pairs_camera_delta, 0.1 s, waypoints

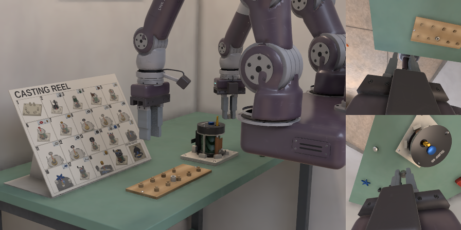R 185 0 1768, 0 98 21, -98 4 -18, 17. L -55 44 1294, -1 98 20, 59 -16 80, 32. Base. Camera 1348, 1 -98 -21

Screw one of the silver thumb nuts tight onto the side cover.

R: position x=-29 y=-9 z=-26 rotation rx=-0.4 ry=-8.9 rz=-1.4 grip=-6 | L: position x=+0 y=+0 z=+0 rotation rx=+0.2 ry=+0.1 rz=+0.3 | base forward=+0 left=+1 turn_left=+0.0
